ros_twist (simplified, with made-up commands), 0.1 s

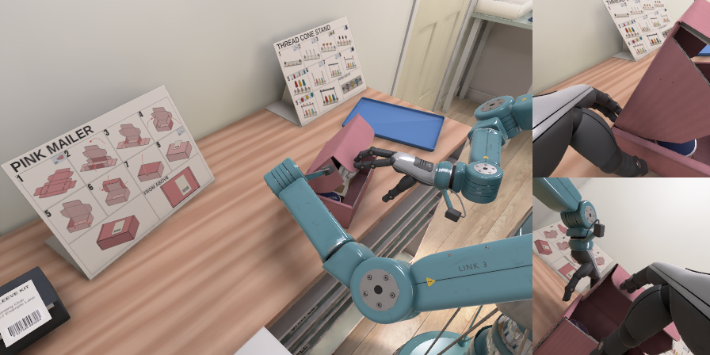R 443 64 140, 67 18 -72, 69 18 70, 96, tips 15 -12 123, 21 101 126, 4 107 125. L 585 144 69, -19 -43 -88, -90 43 -1, 73, tips 15 -2 124, 21 -91 125, 4 -90 125. Base. Camera 205 703 698, 51 -56 -65, -74 -67 0

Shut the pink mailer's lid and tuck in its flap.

right_twist: {linear: {x: -0.048, y: -0.009, z: -0.051}, angular: {x: -0.14, y: 0.58, z: 0.05}}
right_gripper: {position: 0.096}
right_thumb: {thumb_x: 0.000, thumb_y: 0.000, thumb_z: 0.000}
right_index: {index_x: 0.000, index_y: 0.000, index_z: 0.000}
right_middle: {middle_x: 0.000, middle_y: 0.000, middle_z: 0.000}
left_twist: {linear: {x: 0.000, y: 0.000, z: 0.000}, angular: {x: 0.00, y: 0.00, z: 0.00}}
left_gripper: {position: 0.073}
left_thumb: {thumb_x: 0.000, thumb_y: 0.000, thumb_z: 0.000}
left_index: {index_x: 0.000, index_y: 0.000, index_z: 0.000}
left_middle: {middle_x: 0.000, middle_y: 0.000, middle_z: 0.000}
cmd_vel: {linear: {x: 0.000, y: 0.000}, angular: {z: 0.00}}
